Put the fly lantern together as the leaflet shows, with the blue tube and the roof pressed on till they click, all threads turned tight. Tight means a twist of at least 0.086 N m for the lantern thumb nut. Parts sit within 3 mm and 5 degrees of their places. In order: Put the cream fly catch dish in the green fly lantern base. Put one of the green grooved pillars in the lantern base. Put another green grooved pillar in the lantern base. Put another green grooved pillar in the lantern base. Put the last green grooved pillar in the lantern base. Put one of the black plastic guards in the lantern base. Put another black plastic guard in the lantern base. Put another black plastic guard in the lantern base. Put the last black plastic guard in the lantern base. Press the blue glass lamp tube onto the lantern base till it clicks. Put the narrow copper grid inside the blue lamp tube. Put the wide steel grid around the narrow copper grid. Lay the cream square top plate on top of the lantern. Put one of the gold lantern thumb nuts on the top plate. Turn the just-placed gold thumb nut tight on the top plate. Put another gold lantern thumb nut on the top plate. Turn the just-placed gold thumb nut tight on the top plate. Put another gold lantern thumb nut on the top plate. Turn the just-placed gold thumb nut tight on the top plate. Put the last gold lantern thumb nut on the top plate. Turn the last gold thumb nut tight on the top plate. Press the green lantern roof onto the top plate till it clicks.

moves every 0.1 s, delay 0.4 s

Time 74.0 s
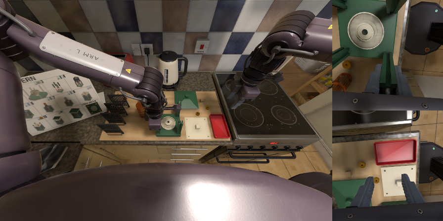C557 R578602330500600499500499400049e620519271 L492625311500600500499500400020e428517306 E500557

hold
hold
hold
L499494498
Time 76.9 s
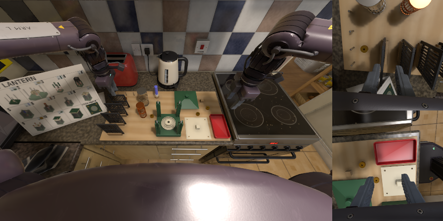C557 R578602330500600499500499400049e621520271 L432613357501600500499500400026e400519292 E500557

hold
hold
hold
L501499499
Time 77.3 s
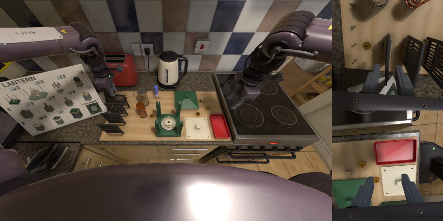C557 R578602330500600499500499400049e621520271 L430617358500600500499500400026e400522294 E500557

hold
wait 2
L500507499e501509505
L500515499500499500500e500516507
L499524498
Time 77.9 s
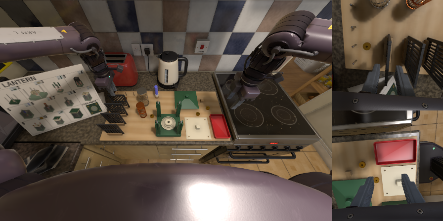C557 R578602330500600499500499400049e621520271 L430617359500600500499500400026e401522294 E500557

L499528499
L500522499e501518507
L500513498e500516505
L499506498
